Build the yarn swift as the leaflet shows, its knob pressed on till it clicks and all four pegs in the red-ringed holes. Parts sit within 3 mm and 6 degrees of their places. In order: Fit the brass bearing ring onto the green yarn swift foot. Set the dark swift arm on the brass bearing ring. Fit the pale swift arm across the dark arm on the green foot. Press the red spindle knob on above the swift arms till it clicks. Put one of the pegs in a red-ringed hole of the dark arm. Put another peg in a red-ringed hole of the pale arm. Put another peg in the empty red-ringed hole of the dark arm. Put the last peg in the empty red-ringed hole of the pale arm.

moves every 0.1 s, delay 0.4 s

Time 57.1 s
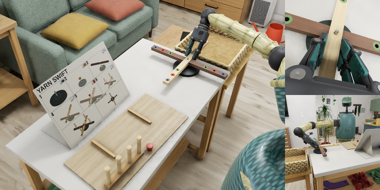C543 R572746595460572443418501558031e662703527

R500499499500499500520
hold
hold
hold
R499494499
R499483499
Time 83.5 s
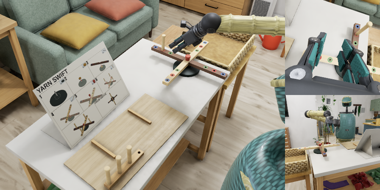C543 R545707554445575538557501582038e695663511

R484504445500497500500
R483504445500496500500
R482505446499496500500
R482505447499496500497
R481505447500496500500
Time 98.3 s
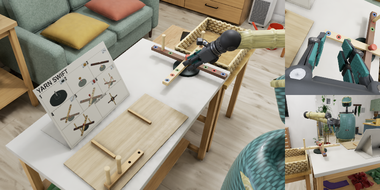C543 R558713531442574533550501586038e712666504

R469501452500491500500e465487510
R470502452500491500500e463486509
R470502453500491500500e462485508
R470501453500490501500
R470501452499490501500
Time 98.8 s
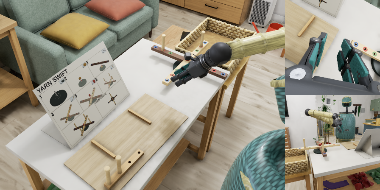C543 R540714503438574524537501593035e692655509

R470502452499490500500
R470502452500489500500
R470502452500489501500
R470501453500489501500e453493501
R470501453500489500500e452495500
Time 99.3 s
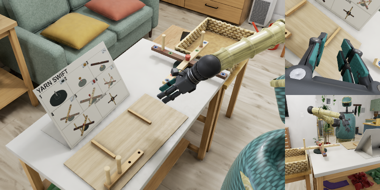C543 R524715477434574513521501598035e669646512

R470502453500489500500e451494497
R470503452500488501500
R470502453500488501500
R470503453500489501500
R470503454500489501500
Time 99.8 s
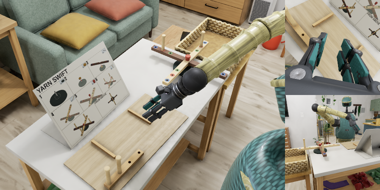C543 R508716451433575500501501600035e643641512

R473503457500490501500
R477504463500491501500
R483505473500493501500e471506494
R489504483499496500500e481507497
R495502493499498500500
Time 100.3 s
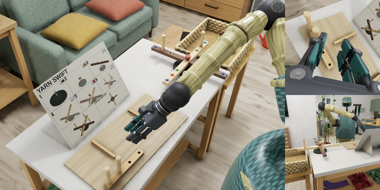C543 R492718426434574487480500598035e616638506

R498501498
hold
hold
hold
hold
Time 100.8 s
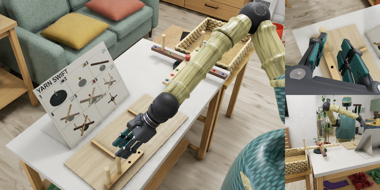C543 R485720415436574481472501596035e607640504

R501500500
hold
hold
R500500500
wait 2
R497508499
R493516498
R492526498
R495532498
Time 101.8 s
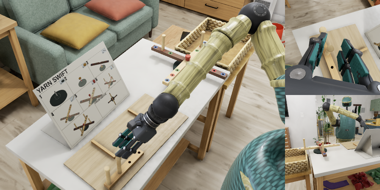C543 R485721415436574480472501596035e607640504

R498536499
R499535499
R500531499
R501525499
R501518500
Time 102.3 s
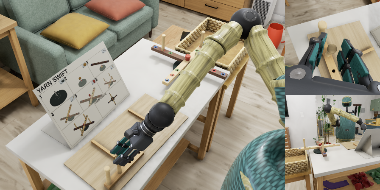C543 R483735415436574480472501596035e599649506

R500512500
R500507500
hold
hold
hold
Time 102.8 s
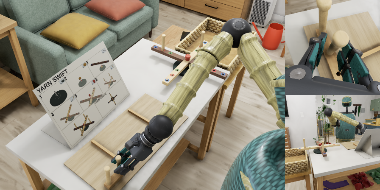C543 R483747415436574480472501596035e596658508

R500500500500500500473
hold
hold
hold
hold
hold
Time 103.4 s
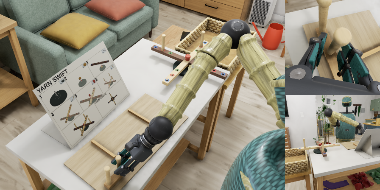C543 R483748415436574480472501596025e595660509

R500493500
R500482500
R505473506501501500500
R513470517501503500500e529477502
R522473529500505500500
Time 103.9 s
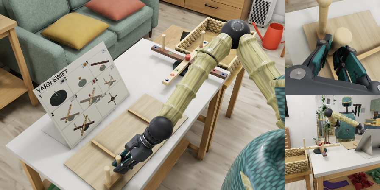C543 R483748415436574480472501596016e595660509

R529480539499507500500
R533488543499508500500
R534492544500508500500
R534494545501508499500
R534495545500508499500
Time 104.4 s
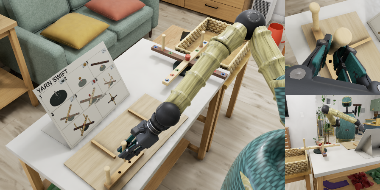C543 R491733426434574485479500598016e613649511

R534496545500508499500e558504506
R534497545500508499500e557507504
R534496546500508499500
R534497545500508499500
R534497545501509500500
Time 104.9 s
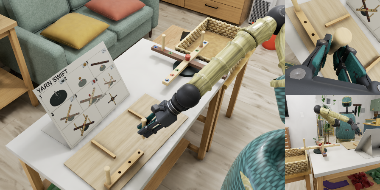C543 R508730448433574494492501600016e638648515

R534497546501509500500
R534497546500508499500
R534496545500508499500e552515491
R534497546500509499500e550518490
R534497546500509499500e547518488
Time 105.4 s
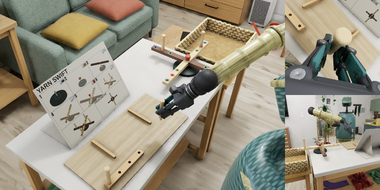C543 R529728475432573505508501600016e676654514

R534497546500508499500
R533496545501508500500
R534496546501509500500
R534497546500509499500
R534497545500508499500
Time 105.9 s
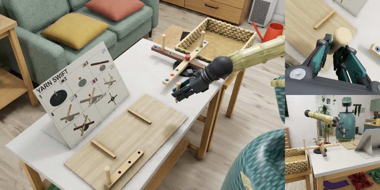C543 R545726497434574513522502598016e698661509

R534496545500508499500
R534496545501509500500
R534496546501509500500
R534497546500509499500
R533497545500508499500
